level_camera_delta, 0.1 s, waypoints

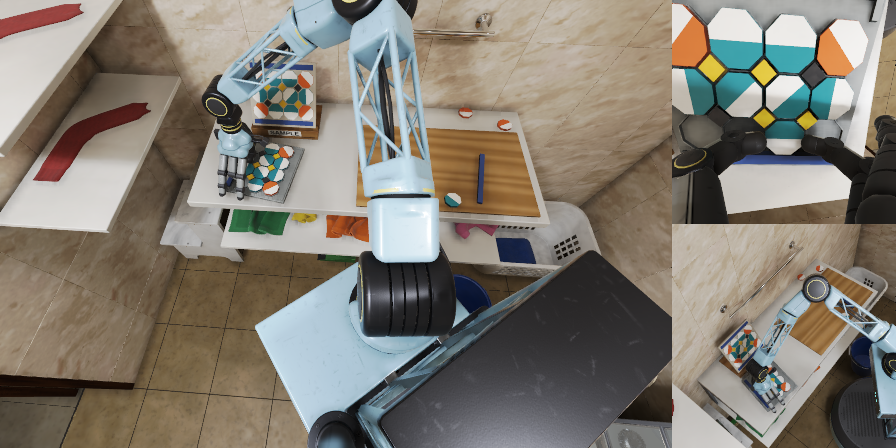R -302 831 671, -2 100 -4, -24 -5 -97, 41, tips 0 -33 158, 30 117 162, 0 31 161, -30 118 162. Camera 855, 0 88 48, 100 0 0

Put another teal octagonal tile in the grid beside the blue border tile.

R500500500500501500496t500502499i500499501m500498499r500499501
